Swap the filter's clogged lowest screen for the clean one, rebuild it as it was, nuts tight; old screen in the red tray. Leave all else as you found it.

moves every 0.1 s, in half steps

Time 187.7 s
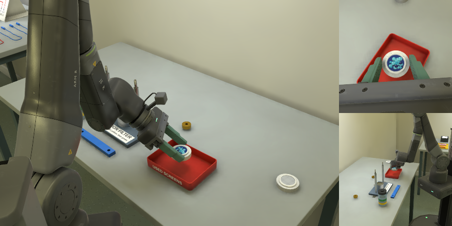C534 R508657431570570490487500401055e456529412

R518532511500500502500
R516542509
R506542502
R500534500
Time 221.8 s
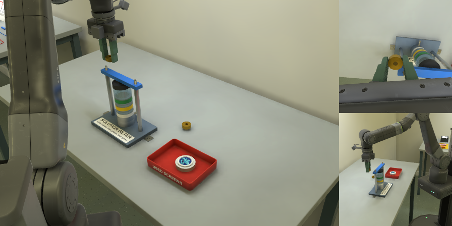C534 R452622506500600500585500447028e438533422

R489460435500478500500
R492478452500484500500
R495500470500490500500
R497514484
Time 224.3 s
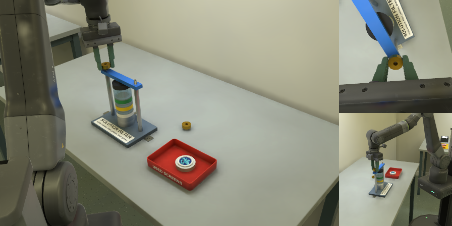C534 R450624496500600500404500473028e437528413

R498500498500620500500
R500500500500622500500
R500500500500622500500
R500500500500620500500
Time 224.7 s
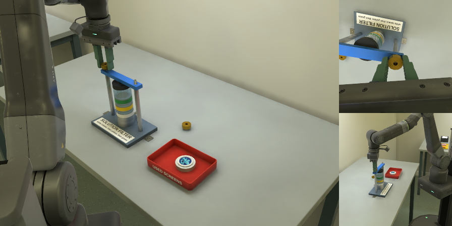C534 R450624497500600500419500558028e437528413

R500500498500620500500
R500500498500622500500
R500500498500622500500
R500500498500620500500
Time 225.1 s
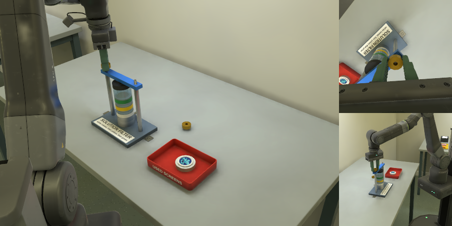C534 R450624497500600500495500600028e437528413

R500500498500620500500
R500500498500620500500
R500500498500614500500
R500500498500600500500
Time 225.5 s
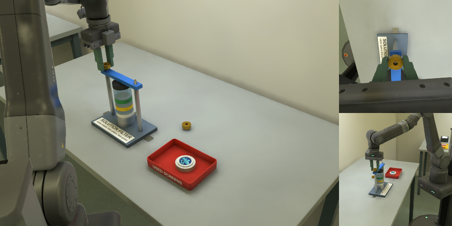C534 R450624497500600500572500570028e437528413

R500500498500560500500
R500500498500522500500
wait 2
R500500496500500500510
R500500496500500500509
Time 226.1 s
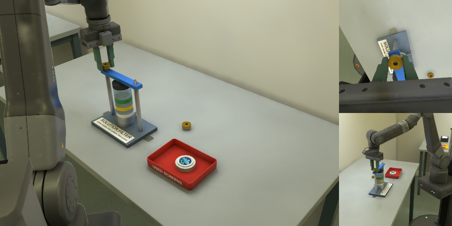C534 R450624497500600500583500556028e437528413

hold
hold
hold
hold
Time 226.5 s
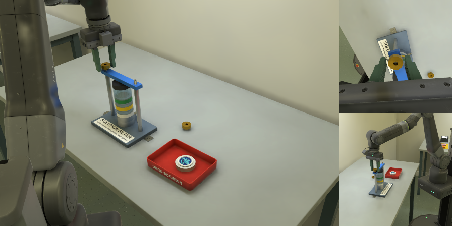C534 R450624496500600500583500556037e437528413

R500498500500492500500
R500498500500458500500
R500498498500420500500
R500498496500394500500
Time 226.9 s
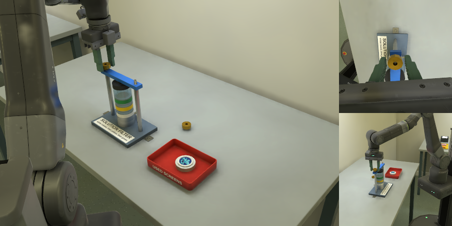C534 R450624497500600500554500584037e437528413

R498498498502384500500
R498498498502380500500
R500498498500378500500
R500498498500378500500
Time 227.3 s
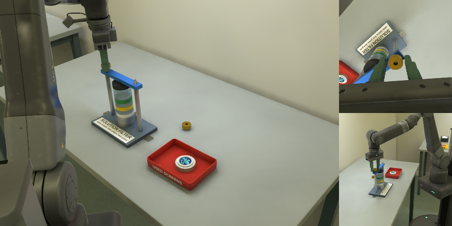C534 R450624497500600500469500595037e437528413

R500500498500380500500
R500498498500380500500
R500498498500380500500
R500498498500380500500
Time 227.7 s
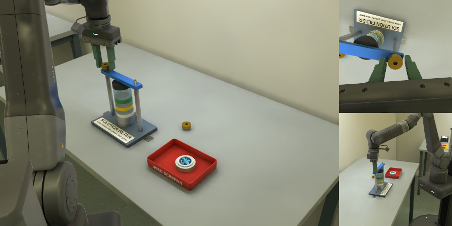C534 R450624497500600500406500535037e437528413

R500498498500380500500
R500498498500380500500
R500500498500378500500
R500500498500378500500
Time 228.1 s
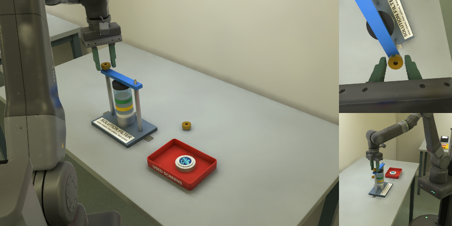C534 R450624497500600499414499449037e437528413

R500498498502380500500
R498498496502380500500
R498498496500380500500
R500498498500380500500
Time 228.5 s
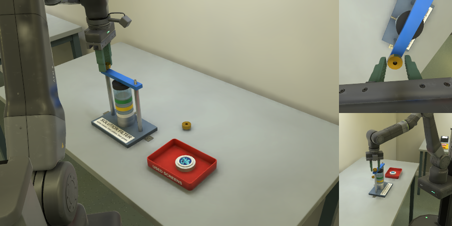C534 R450624497500600500486499401037e437528413

R500498500500378500500
R500498498502378500500
R500498498502380500500
R500498496500388500500
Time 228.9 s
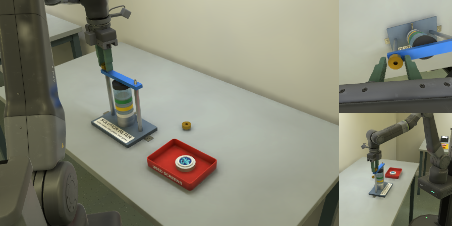C534 R450624497500600500568500427037e437528413

R500498498500402500463
R500498498500440500500
R500498498502478500500
hold
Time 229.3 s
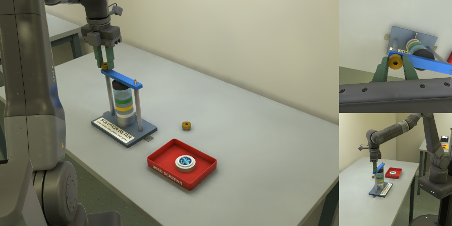C534 R450624497500600500590500456028e437528413

R500500498500500500500
hold
R500500498500506500500
R500500498500542500500
R500500498500582500500
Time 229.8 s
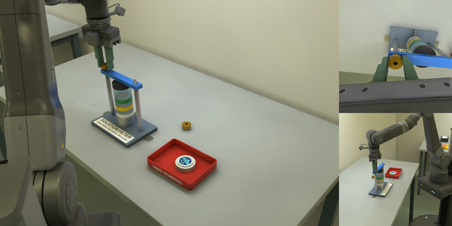C534 R450624497500600500579500438028e437528413

R500500498500606500500
R500500498500616500500
R498500498500620500500
R498500498500620500500
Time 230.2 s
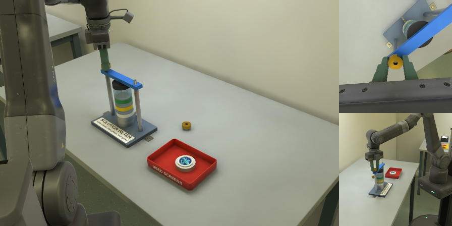C534 R450624497500600500505500400028e437528413

R498500498500620500500
R500500498500622500500
R500500498500622500500
R500500498500620500500
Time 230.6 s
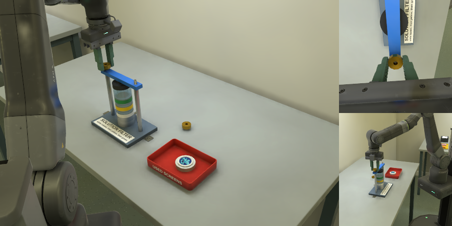C534 R450624497500600500425500434028e437528413

R500500498500620500500
R500500498500622500500
R500500498500622500500
R500500498500620500500
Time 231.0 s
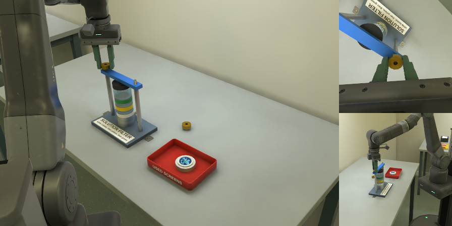C534 R450624497500600500402500517028e437528413

R500500498500620500500
R500500498500620500500
R500500498500622500500
R500500498500622500500
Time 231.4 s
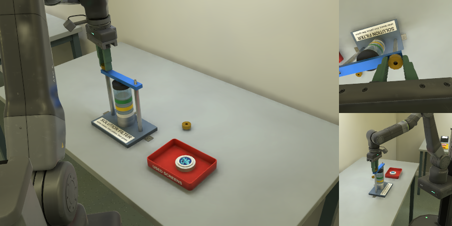C534 R450624497500600500452500588028e437528413

R500500498500620500500
R500500498500620500500
R500500498500620500500
R500500498500620500500
